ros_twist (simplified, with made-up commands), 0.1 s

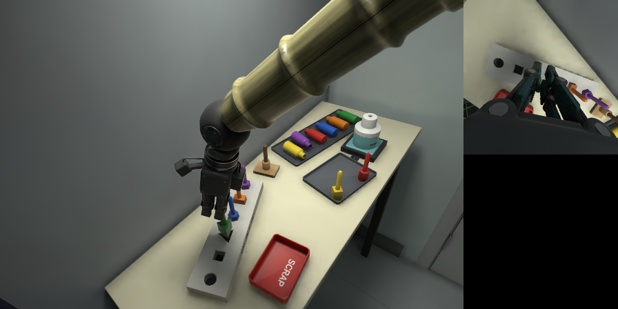R 879 -76 925, 22 11 -97, 43 -90 -1, 10. Camera 551 170 1397, 55 -55 -63, -77 -63 -13

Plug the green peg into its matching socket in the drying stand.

twist: {linear: {x: 0.002, y: -0.002, z: -0.005}, angular: {x: 0.00, y: 0.00, z: 0.00}}
gripper: {position: 0.000}
